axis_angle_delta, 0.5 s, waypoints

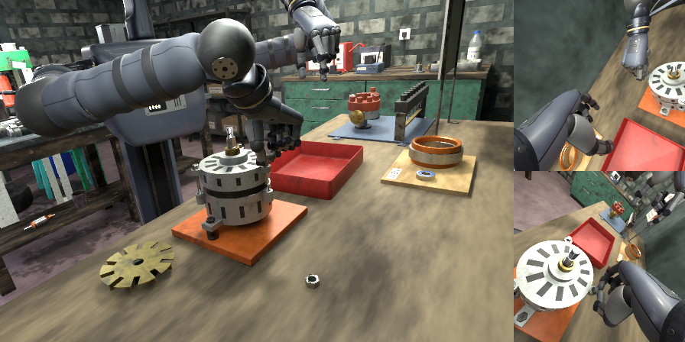R 595 -17 144, 1 1 -100, -33 94 0, 0, tips 17 41 104, 20 56 107, 7 45 63, -10 43 56, -22 42 51. L 514 181 272, -1 0 -100, -97 25 1, 45, tips 15 -6 125, 15 -87 125, 6 -44 74, -10 -40 66, -21 -39 60. Camera 1001 -346 345, -75 55 -37, 62 78 -9

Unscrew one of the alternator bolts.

right position: -0.9 -0.3 0.0; rotation: -0.04 0.09 1.00 6.8; thumb: 0.2 0.8 -0.3; index: 0.2 -1.3 -0.6; middle: 0.0 0.0 0.0; ring: 0.0 0.0 0.0; little: 0.0 0.0 0.0
left position: -0.2 -0.1 0.1; rotation: 0.16 -0.55 -0.82 0.6; thumb: 0.0 0.0 0.0; index: 0.0 0.0 0.0; middle: 0.0 0.0 0.0; ring: 0.0 -0.1 0.0; little: 0.1 0.0 0.0
